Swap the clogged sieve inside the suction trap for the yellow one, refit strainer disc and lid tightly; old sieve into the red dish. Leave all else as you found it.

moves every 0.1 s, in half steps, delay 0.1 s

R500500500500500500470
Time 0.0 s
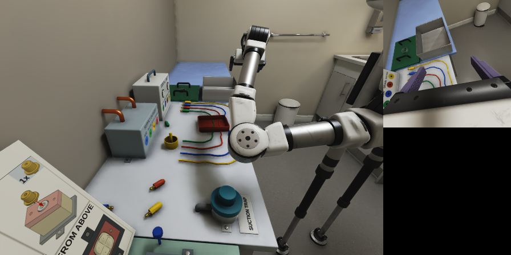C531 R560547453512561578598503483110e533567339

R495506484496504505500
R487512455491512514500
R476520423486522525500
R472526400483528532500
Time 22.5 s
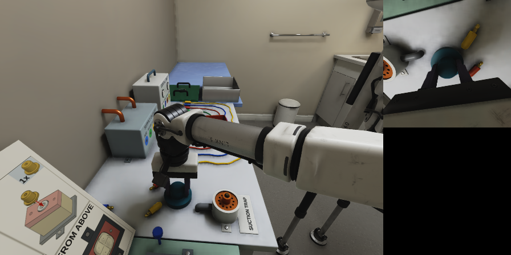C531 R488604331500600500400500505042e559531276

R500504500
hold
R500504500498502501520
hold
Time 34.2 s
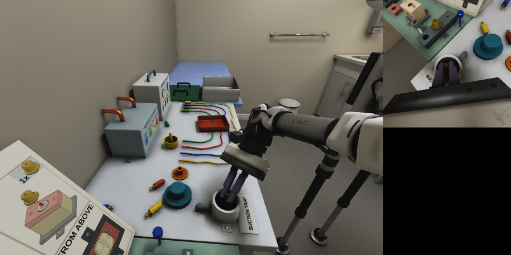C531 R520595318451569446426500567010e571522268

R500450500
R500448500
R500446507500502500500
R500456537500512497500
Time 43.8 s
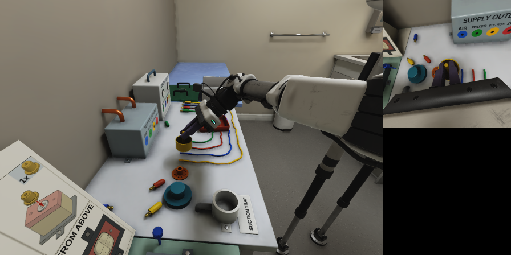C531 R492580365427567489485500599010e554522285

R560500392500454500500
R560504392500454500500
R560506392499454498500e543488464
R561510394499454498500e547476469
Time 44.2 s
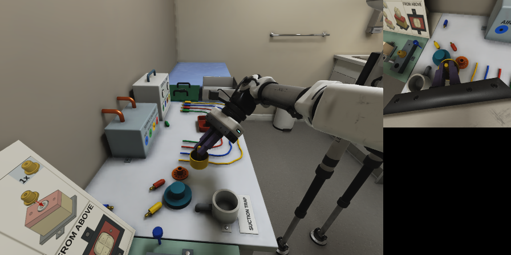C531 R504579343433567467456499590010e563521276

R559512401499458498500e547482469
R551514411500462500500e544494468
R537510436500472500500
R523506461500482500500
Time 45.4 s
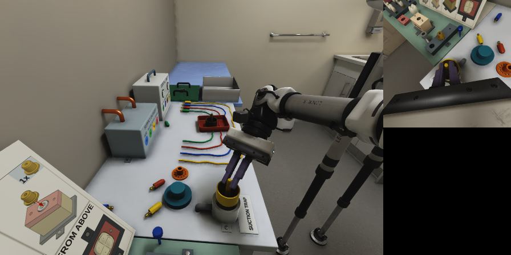C531 R520583318451567445426500567010e575519267

R500532500
R500540500
R500544500
R500538500
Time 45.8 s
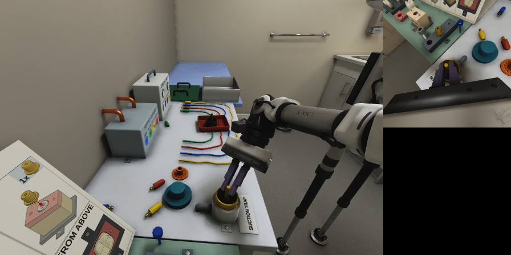C531 R520590318451567445426500567010e572522268

R502526499
R500514500
hold
hold
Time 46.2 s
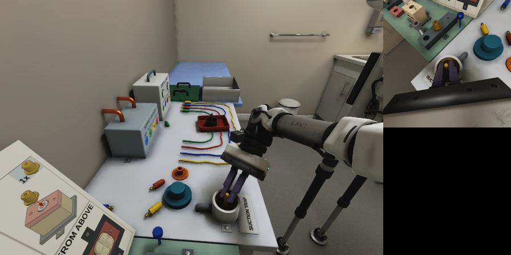C531 R520595318450567445426500567010e570525268

R500506500500500500521
hold
hold
hold
hold
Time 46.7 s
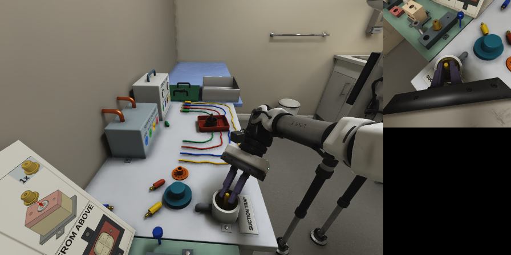C531 R520596318451567445426500567022e570525268

hold
hold
hold
R502488503
R506474508
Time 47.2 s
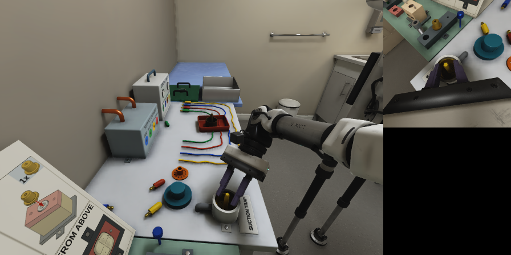C531 R520596318450567445426500567031e570526268

R512458513
R510450520500504500509
R480458544502520499500
R444474570502538499500
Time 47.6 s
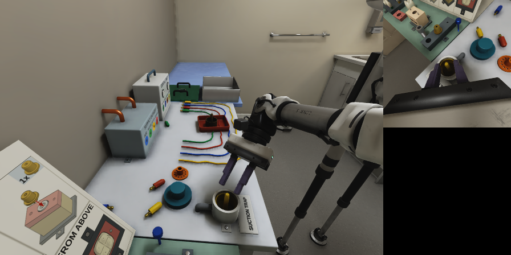C531 R521587322449567446427500569031e571522269

R423488585500548497500
R420496588499550498500
R423508588500550500500
R428524584502550499500
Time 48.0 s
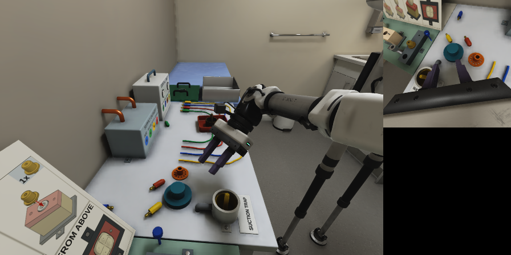C531 R506585338436568465453501588040e566521273

R438540575502544499500e473524514
R449546559502536499500e476526515
R468538541502524499500
R480524524500514500500
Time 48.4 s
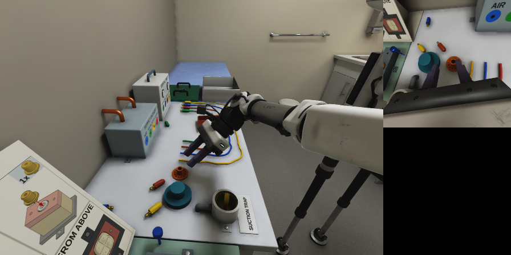C531 R494592352429569484479501598040e560525277

R491512511500508500500
R495506504
hold
R500502500
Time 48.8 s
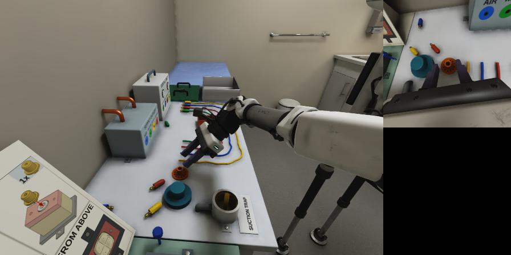C531 R492594354429569488484501599040e558528278

hold
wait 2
R492516499
R483532497
R480540497
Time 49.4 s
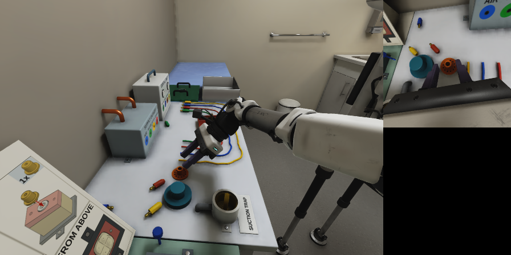C531 R491596354429569488484500599040e558528278

R483534497
R487528499
R490522500
R494514499
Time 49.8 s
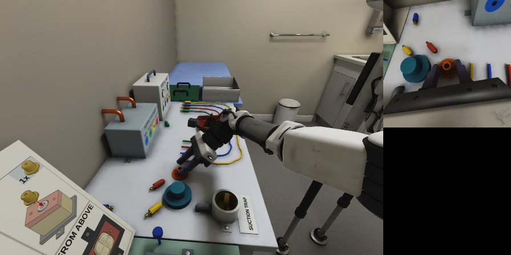C531 R488603354429569488484500599040e556533279

hold
R500500500
R500500500500500500476
hold
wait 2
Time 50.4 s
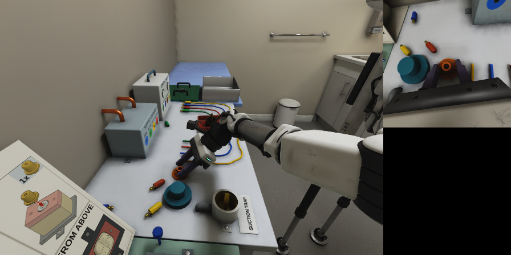C531 R487604354429569488484500599040e555535279

hold
hold
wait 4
R502472496500498500500e508476494
R507444490500496500500e515458494
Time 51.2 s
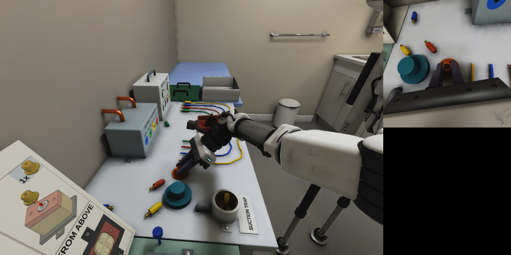C531 R487604354429569488484500599020e555535279

R524420472500484500500e527446483
R542416452500474500500e534448483
R558424433500464500500e542450477
R567440422500458500500e544458476
